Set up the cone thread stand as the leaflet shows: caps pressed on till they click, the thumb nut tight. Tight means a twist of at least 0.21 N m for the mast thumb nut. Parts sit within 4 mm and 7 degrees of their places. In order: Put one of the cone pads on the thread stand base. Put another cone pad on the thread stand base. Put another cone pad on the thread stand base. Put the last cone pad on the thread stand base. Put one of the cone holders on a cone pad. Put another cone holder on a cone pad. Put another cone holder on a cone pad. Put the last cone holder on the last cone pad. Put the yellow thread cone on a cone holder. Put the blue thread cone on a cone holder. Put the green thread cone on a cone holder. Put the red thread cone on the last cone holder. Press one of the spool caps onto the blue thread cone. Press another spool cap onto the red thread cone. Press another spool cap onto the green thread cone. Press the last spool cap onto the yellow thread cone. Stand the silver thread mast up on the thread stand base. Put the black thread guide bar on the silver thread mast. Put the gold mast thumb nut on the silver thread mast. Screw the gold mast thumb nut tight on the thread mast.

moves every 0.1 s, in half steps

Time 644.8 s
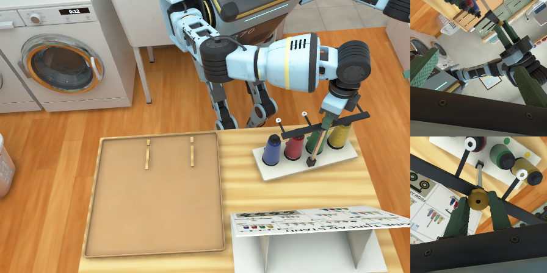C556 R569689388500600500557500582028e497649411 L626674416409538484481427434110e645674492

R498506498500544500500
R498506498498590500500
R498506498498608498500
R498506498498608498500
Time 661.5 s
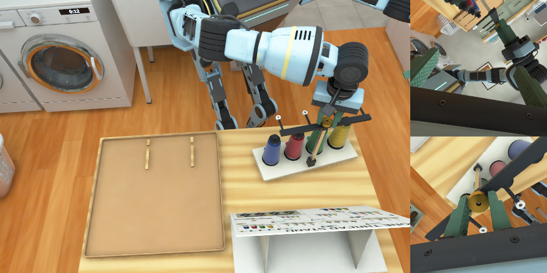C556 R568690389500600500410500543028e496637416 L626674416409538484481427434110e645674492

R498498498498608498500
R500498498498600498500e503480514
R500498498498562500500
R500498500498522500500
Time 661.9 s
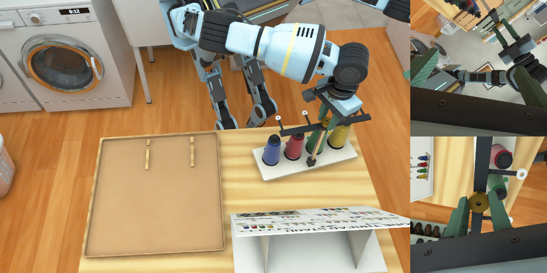C556 R568690389500600501455499589028e498634418 L626674416409538484481427434110e645674492

hold
hold
R500498498498500500500
hold
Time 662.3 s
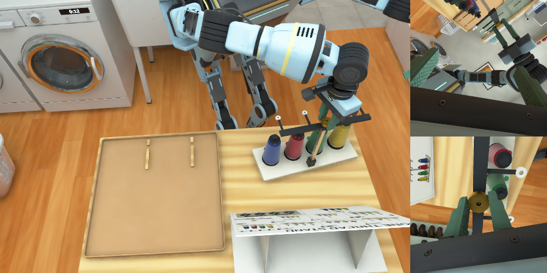C556 R568690389500600501456499590028e497634418 L626674416409538484481427434110e645674492

R500498498498500500514
hold
hold
hold
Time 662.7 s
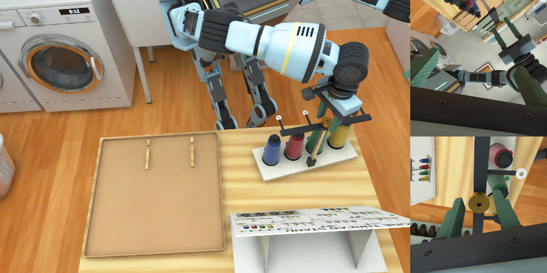C556 R568690389500600500457500590042e497634418 L626674416409538484481427434110e645674492

R500500502500476500500
R500500502500434500500
R500502500500404502500
R502502500502394502500
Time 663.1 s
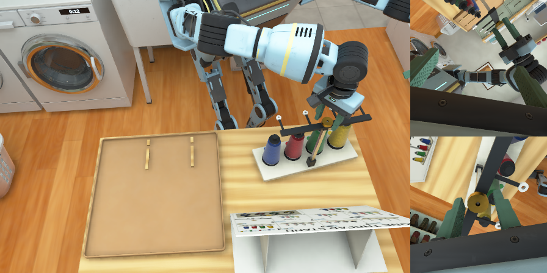C556 R568690389500600500424500564042e496636417 L626674416409538484481427434110e645674492

R502500500502392502500
R500500500502392502500
R500500502502392502500
R500500500502394502500
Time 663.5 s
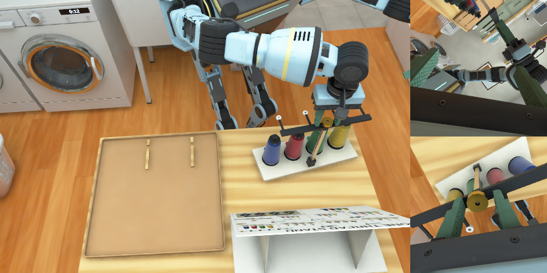C556 R568690389500600500401500489042e496639415 L626674416409538484481427434110e645674492

R502500500502394502500
R502500500502392502500e498508498
R500502500502392502500
R500500502502392502500
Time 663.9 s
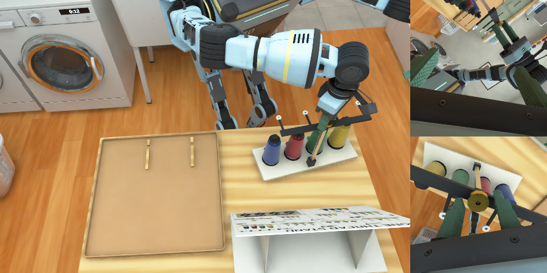C556 R568690389500600500439500421042e496642414 L626674416409538484481427434110e645674492

R500500500502394500500
R500500500502394500500
R500500500500392502500
R500500500500392502500
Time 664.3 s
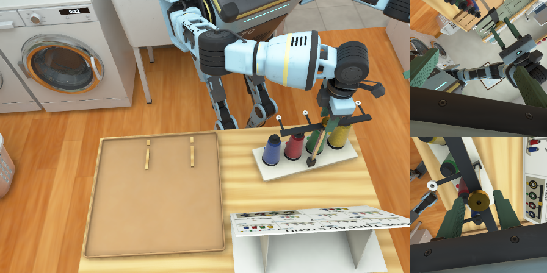C556 R568690389500600500514500401042e496645412 L626674416409538484481427434110e645674492

R502500500502392502500
R500500500502394502500e502504498
R500500502502394502500
R500500500502394502500
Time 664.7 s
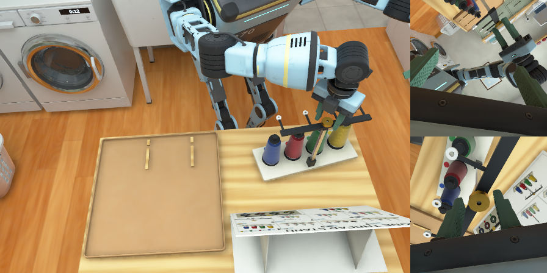C556 R568690389500600500581500442042e496647412 L626674416409538484481427434110e645674492

R500502500502394502500
R502502500502392502500
R500500500502392502500
R500500500502392502500
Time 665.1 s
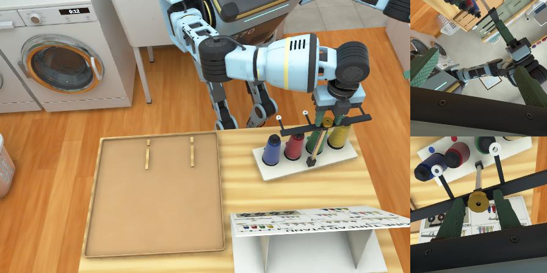C556 R568690389500600500598500517042e496649411 L626674416409538484481427434110e645674492

R500500500500392502500
R500500500500394502500e500500500
R500500500502418502500
R500498500502460500500
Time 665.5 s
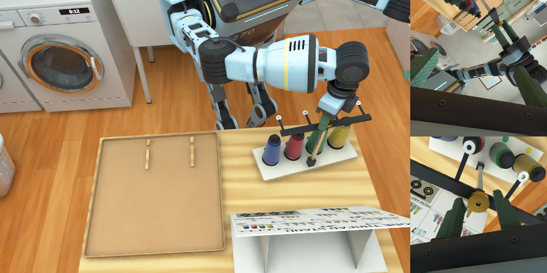C556 R568690389500600500561500579042e496650411 L626674416409538484481427434110e645674491

R500498502500490500500
R500500500
hold
R500500500500500500460
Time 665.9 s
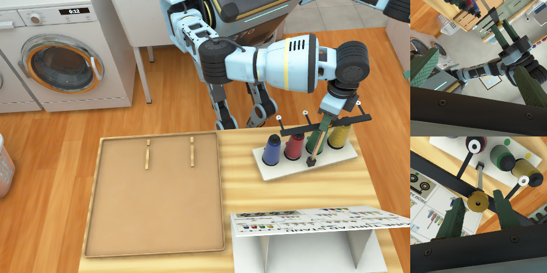C556 R568690389500600500557500582042e496650411 L626674416409538484481427434110e645674492

R500500500500500500460
R500500500500500500461
hold
R500500500500524500500
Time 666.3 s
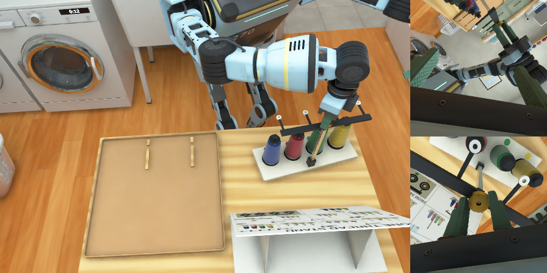C556 R568690389500600500557500582028e496650411 L626674416409538484481427434110e645674492

R500500500500568498500
R500500500498598498500
R500500500498606498500
R500500500498606498500
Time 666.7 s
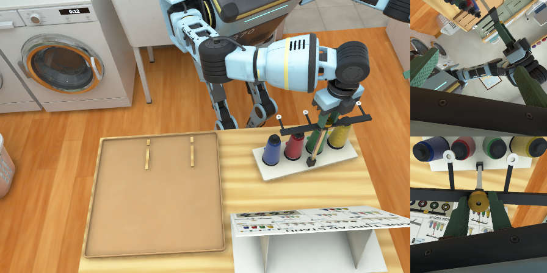C556 R568690389500600500594500533028e496649411 L626674416409538484481427434110e645674492

R500500500498608498500e498486504
R500500500498608498500
R500500498498608498500
R500500498496608498500
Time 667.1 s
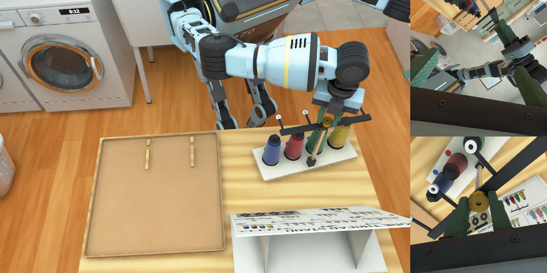C556 R568690389500600501589501455028e496647412 L626674416409538484481427434110e645674492

R500500498496608498500
R500500500496608498500
R500500498496608498500
R500500498496606498500e496484506
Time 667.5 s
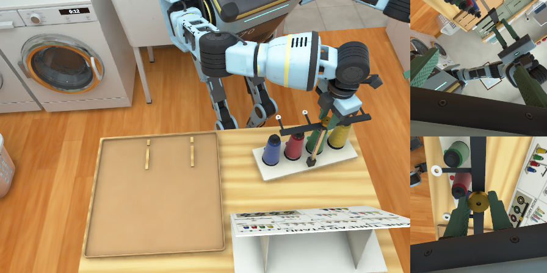C556 R568690389499600501529501404028e496646412 L626674416409538484481427434110e645674492

R500500498496608498500
R500500498496608498500
R500500498496608498500
R500500498496608498500
